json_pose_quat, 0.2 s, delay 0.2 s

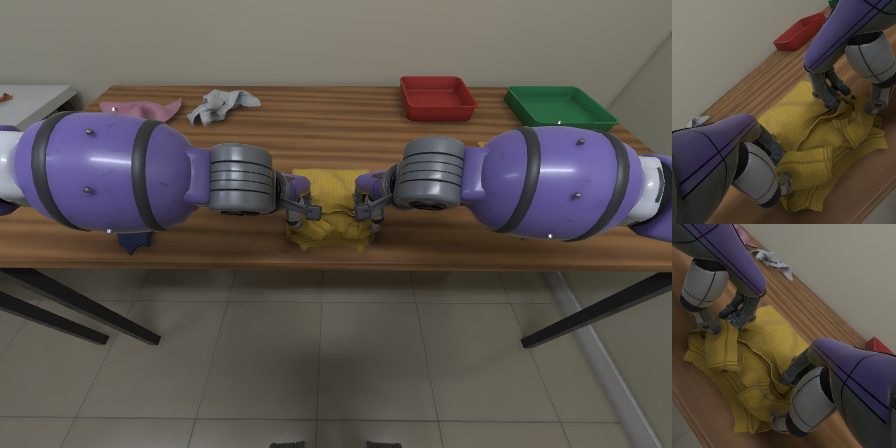R 507 -62 43, 0 0 -100, 95 32 0, 27, tips 15 28 124, 21 68 125, 4 72 125, -13 70 122. L 502 70 42, 0 0 -100, -98 20 0, 5, tips 16 -44 119, 20 -61 123, 4 -67 123, -13 -68 122. Base. Head 0 52. Camera 185 0 436, 62 0 -78, 0 -100 0
{"right": {"position": [0.507, -0.062, 0.043], "rotation": [0.002, 0.585, 0.811, -0.001], "gripper": 0.027, "thumb": [0.015, 0.028, 0.124], "index": [0.021, 0.068, 0.125], "middle": [0.004, 0.072, 0.125], "ring": [-0.013, 0.070, 0.122]}, "left": {"position": [0.502, 0.070, 0.042], "rotation": [0.000, 0.631, -0.776, 0.000], "gripper": 0.005, "thumb": [0.016, -0.044, 0.119], "index": [0.020, -0.061, 0.123], "middle": [0.004, -0.067, 0.123], "ring": [-0.013, -0.068, 0.122]}, "base": [0.000, 0.000, 0.000], "head": [0.000, 0.902]}

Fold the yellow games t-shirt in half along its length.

{"right": {"position": [0.509, -0.060, 0.043], "gripper": 0.000, "thumb": [0.019, 0.067, 0.106], "index": [0.020, 0.044, 0.116], "middle": [0.004, 0.058, 0.121], "ring": [-0.013, 0.062, 0.122]}, "left": {"position": [0.504, 0.070, 0.042], "gripper": 0.000, "thumb": [0.017, -0.053, 0.116], "index": [0.021, -0.052, 0.121], "middle": [0.004, -0.061, 0.123], "ring": [-0.013, -0.062, 0.122]}, "head": [-0.002, 0.902]}
